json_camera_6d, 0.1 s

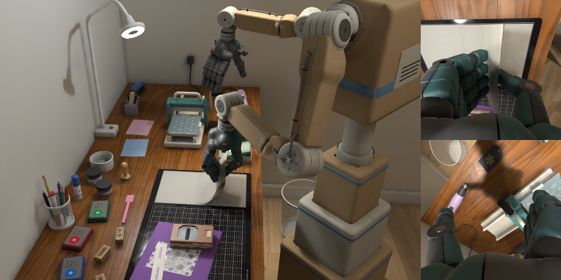R 73 -268 1919, 0 85 53, -76 34 -55, 156, tips 0 -96 181, 43 93 184, 14 93 184, -14 93 184, -43 93 184. L 38 106 1580, -9 84 54, 99 12 -2, 6, tips 0 16 178, 43 -16 182, 14 -16 182, -14 -16 182, -43 -16 182. Camera 1017, 0 -85 -53
{"right": {"position": [0.073, -0.268, 1.919], "rotation": [0.645, 0.401, -0.651, -0.764, 0.342, -0.546], "gripper": 0.156, "thumb": [0.000, -0.096, 0.181], "index": [0.043, 0.093, 0.184], "middle": [0.014, 0.093, 0.184], "ring": [-0.014, 0.093, 0.184], "little": [-0.043, 0.093, 0.184]}, "left": {"position": [0.038, 0.106, 1.580], "rotation": [0.081, -0.532, 0.843, 0.993, 0.118, -0.021], "gripper": 0.006, "thumb": [0.000, 0.016, 0.178], "index": [0.043, -0.016, 0.182], "middle": [0.014, -0.016, 0.182], "ring": [-0.014, -0.016, 0.182], "little": [-0.043, -0.016, 0.182]}}

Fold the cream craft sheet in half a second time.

{"right": {"position": [0.072, -0.267, 1.920], "rotation": [0.644, 0.401, -0.651, -0.765, 0.342, -0.546], "gripper": 0.156, "thumb": [0.000, -0.096, 0.181], "index": [0.043, 0.093, 0.184], "middle": [0.014, 0.093, 0.184], "ring": [-0.014, 0.093, 0.184], "little": [-0.043, 0.093, 0.184]}, "left": {"position": [0.036, 0.121, 1.590], "rotation": [0.081, -0.533, 0.842, 0.994, 0.110, -0.026], "gripper": 0.006, "thumb": [0.000, 0.017, 0.178], "index": [0.043, -0.017, 0.182], "middle": [0.014, -0.017, 0.182], "ring": [-0.014, -0.017, 0.182], "little": [-0.043, -0.017, 0.182]}}
